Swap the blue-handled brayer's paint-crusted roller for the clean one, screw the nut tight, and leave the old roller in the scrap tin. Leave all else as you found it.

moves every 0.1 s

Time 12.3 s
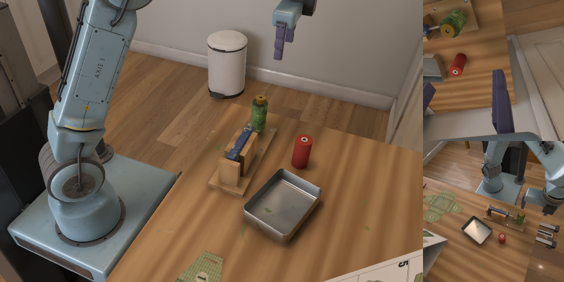C542 R541595434501600500541499591072e464549406

R500500500500500500495
R498502498500510500500
R496506494500526501491
R493509490500538501500
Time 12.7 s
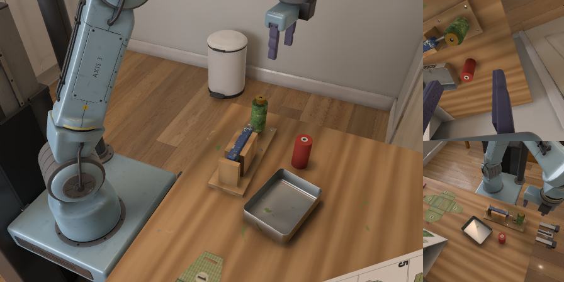C542 R540597433500600500563500577061e463549405

R492511489499546500500
R491510488499549500493
R492511489500550500500
R492511488500550500493
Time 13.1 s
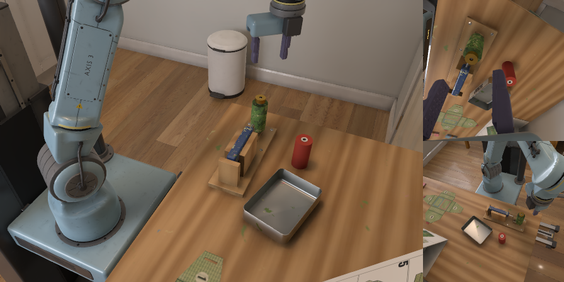C542 R536601428500600500599500515052e458547405

R491511488500550500500
R491511488500550500493
R491511488499550500500
R492511489499549500494
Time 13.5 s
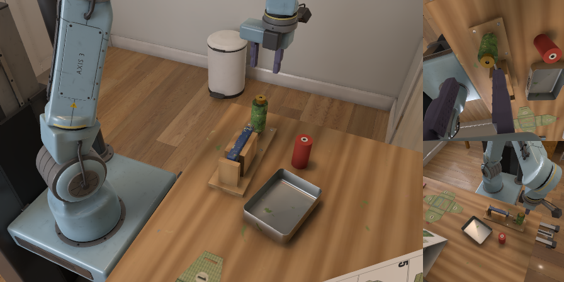C542 R532606422500600500582500443039e454545404

R493510490500544500500
R494508492500535500500
R496504495500519500500
hold
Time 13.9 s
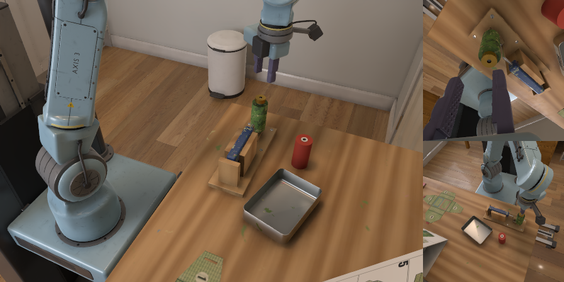C542 R530609419500600500552500414036e451544403

hold
hold
R499509497
R497519494
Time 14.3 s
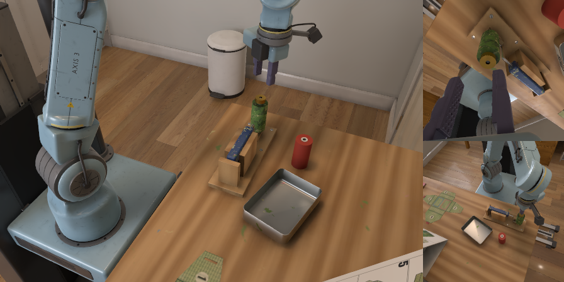C542 R530612418500600500552500415036e451544403

R497526493
R497528495500500500496
R497523499
R498515502e501502506
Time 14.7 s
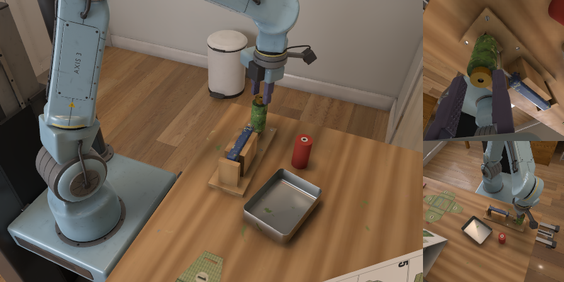C542 R529622417500600500552500415032e452545404

R499507502
hold
hold
R500500500500500500468
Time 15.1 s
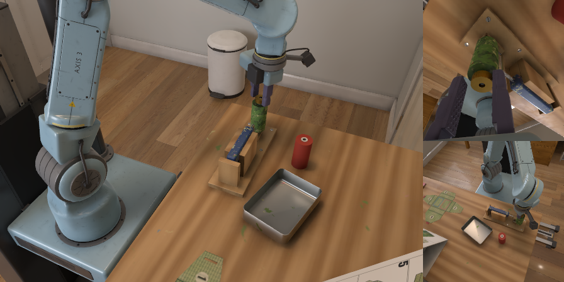C542 R529623417500600500552500415032e453545405

hold
hold
hold
hold
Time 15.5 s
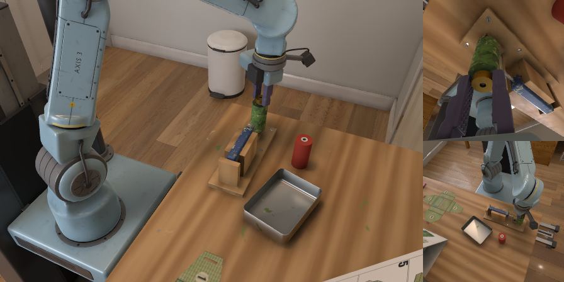C542 R529623418500600500552500415023e453545405

hold
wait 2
R501500501500486500500
R502500502500470500500
R503500503500459500500
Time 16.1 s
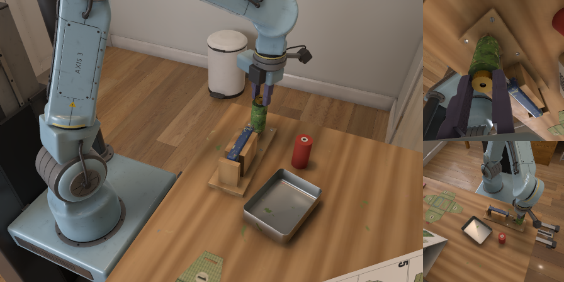C542 R529623418500600500569500427023e453545404

R503500503501452500500
R502500504501448500500
R502500505500447500500
R501500505500447499500
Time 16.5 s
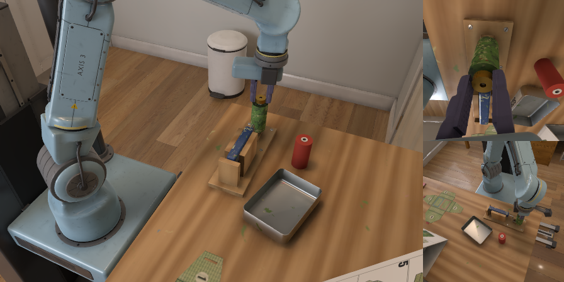C542 R530623420499600500600501495023e455545403

R500500504501447499500
R499500504501445499500
R498500504500446499500
R497500503500446499500
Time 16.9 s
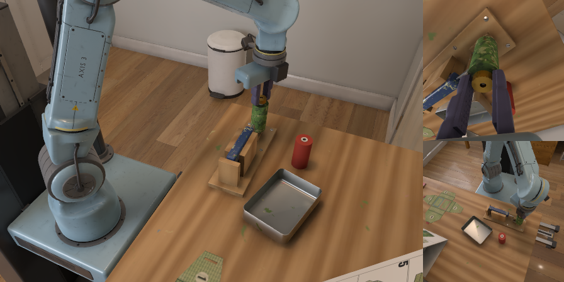C542 R529623422500600500573500569023e455545400

R497500503501447500500
R497500502501447500500
R496500501501447499500
R496500500501447499500
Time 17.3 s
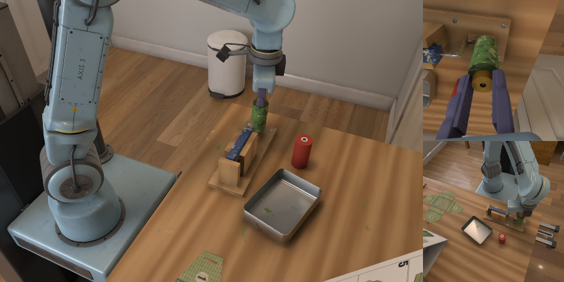C542 R527623422499600500501500600023e455545397

R497500500500449499500
R497500499500449499500
R497499498501448499500
R498499498501449500500
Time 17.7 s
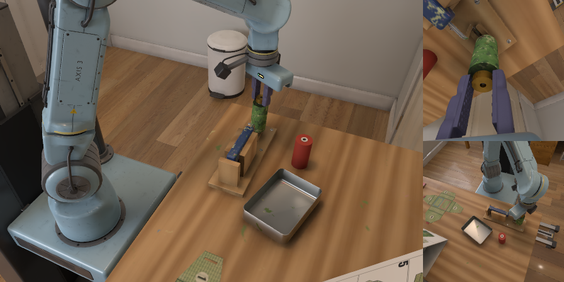C542 R525623422500600500432500573023e453544395

R498499497500450500500
R499500496500451499500e496498499
R499499495501451499500
R500499495501451500500
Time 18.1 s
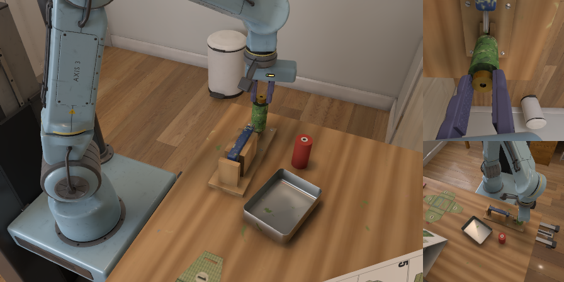C542 R524623420500600500400500507023e453543394

R501500495500451500500
R502500496500451500500
R502500496500451500500
R503500496501457500500
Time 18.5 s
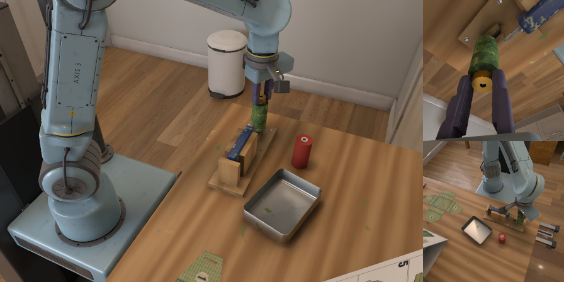C542 R525623418500600500421499439023e453543392

R502500497501465500500
R502500498500478500500
R501500499500491500511
hold
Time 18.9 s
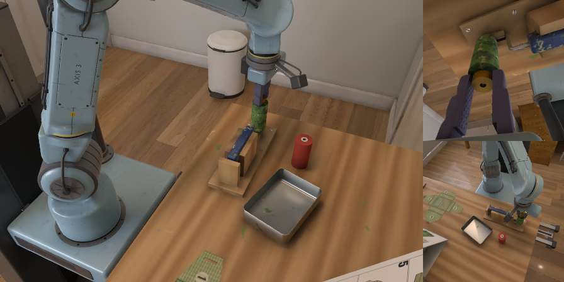C542 R526623418500600500447500415024e454544391

hold
hold
R499500500500501500500
R497500499500508500500
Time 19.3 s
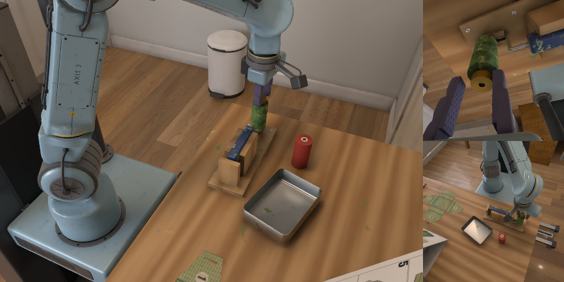C542 R525623417500600500446500416034e454544391

R496499498500518500500
R495499500500530499500
R495499503500541499500
R496500506499547500500
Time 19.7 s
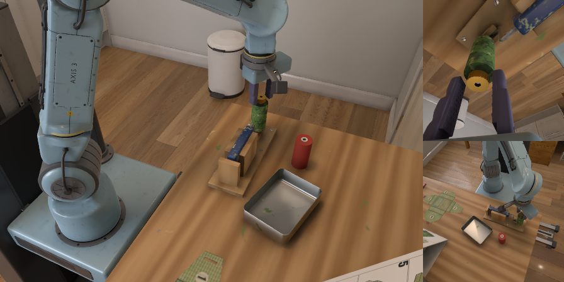C542 R523623418500600500412501453034e452543391

R498500506499548500500
R499500507500547500500
R500499507500548500500
R501500507499548500500
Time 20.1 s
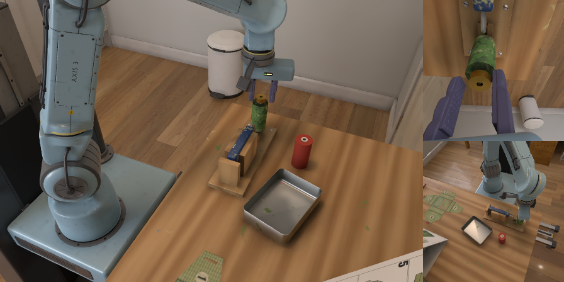C542 R523623421500600500403500523034e452543393

R502501507499548500500
R504500506500550500500
R505500505500550500500
R505500505499550500500
